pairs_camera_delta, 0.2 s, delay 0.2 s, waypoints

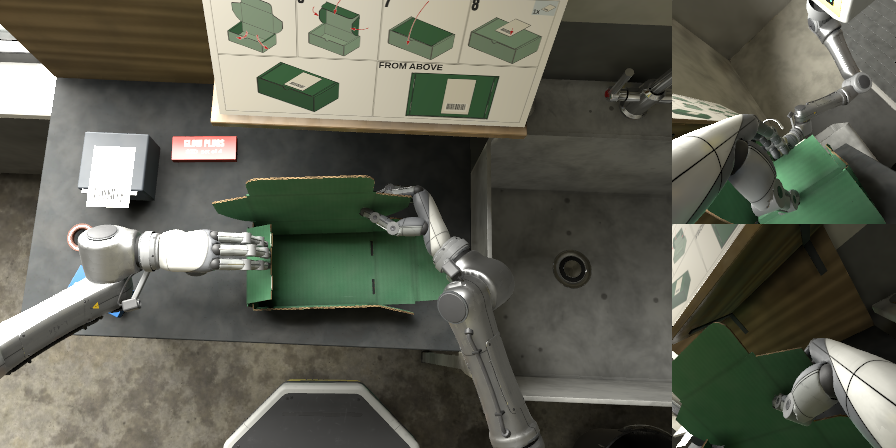R 56 -30 980, -94 -10 32, 17 -97 19, 0, tips 17 40 133, 25 53 135, 4 53 134, -11 54 131. L -147 66 976, 76 11 64, -65 17 74, 55, tips 13 -18 134, 25 -87 136, 6 -90 135, -11 -88 131. Base. Camera 1079, 1 -20 -98

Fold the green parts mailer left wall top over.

R: position x=+0 y=+1 z=+3 rotation rx=-0.1 ry=+0.0 rz=+0.0 thumb thumb_x=-6 thumb_y=+36 thumb_z=-19 index index_x=-7 index_y=-27 index_z=-16 middle middle_x=+1 middle_y=-10 middle_z=-5 ring ring_x=+0 ring_y=-2 ring_z=-1 | L: position x=-2 y=+1 z=+3 rotation rx=-0.1 ry=+0.0 rz=+0.1 grip=-18 thumb thumb_x=+0 thumb_y=-12 thumb_z=-2 index index_x=+0 index_y=+9 index_z=-1 middle middle_x=+0 middle_y=+8 middle_z=-1 ring ring_x=+0 ring_y=+5 ring_z=+0 | base forward=+0 left=+0 turn_left=+0.0
